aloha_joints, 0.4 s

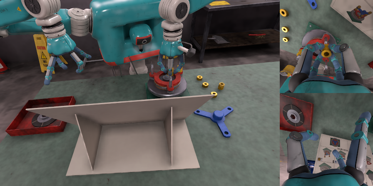R joints 70 92 -43 129 112 -99 17, 326 -340 224, 0 0 -100, 75 66 0, 53, tips 0 -33 113, 92 0 112, 0 33 114, -96 0 108. L joints 111 31 -88 93 -68 78 48, 413 9 171, 0 0 -100, 84 -54 -1, 18, tips 0 16 123, 16 0 123, 0 -15 123, -16 0 123. Torso joints 403. Base. Camera 854 -246 490, -74 21 -64, 34 94 -9
[1.938, 0.536, -1.544, 1.620, -1.193, 1.365, 0.835, 0.14, 0.000, 0.016, 0.123, 0.016, 0.000, 0.123, 0.000, -0.015, 0.123, -0.016, 0.000, 0.123, 1.230, 1.605, -0.756, 2.253, 1.962, -1.727, 0.288, 0.42, 0.000, -0.033, 0.113, 0.092, 0.000, 0.112, 0.000, 0.033, 0.114, -0.096, 0.000, 0.108, 0.403, 0.000, 0.000, 0.000]

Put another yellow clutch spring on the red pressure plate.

[1.898, 0.524, -1.572, 1.627, -1.236, 1.325, 0.839, 0.03, 0.000, 0.006, 0.118, 0.000, 0.000, 0.115, 0.000, 0.000, 0.116, -0.001, 0.000, 0.116, 1.230, 1.605, -0.756, 2.253, 1.962, -1.727, 0.288, 0.42, 0.000, -0.034, 0.113, 0.095, 0.000, 0.109, 0.000, 0.034, 0.113, -0.096, 0.000, 0.109, 0.403, 0.000, 0.000, 0.000]
